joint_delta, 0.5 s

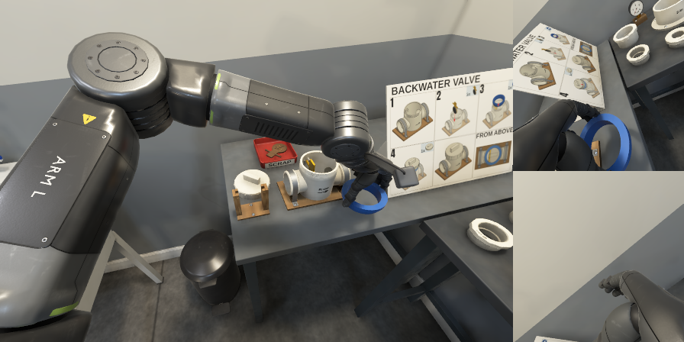R joints 66 96 -18 134 43 -89 149, 438 -470 381, 98 0 -21, -1 -100 -1, 96, tips 15 -12 123, 21 106 124, 4 106 125, -13 107 122, -28 104 102. L joints 125 10 -114 91 89 -40 42, 531 -99 98, 2 -1 -100, -70 71 -2, 91, tips 15 4 125, 24 -102 125, 6 -102 126, -10 -41 57, -22 -41 51. Torso joints 178. Base. Head 18 33. Camera 163 25 465, 69 26 -67, 30 -95 -5

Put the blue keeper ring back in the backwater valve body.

R500496503499499497497500 L566581519483541440496485t502461500i498521504m500518500r500498499l501500501 B500500500
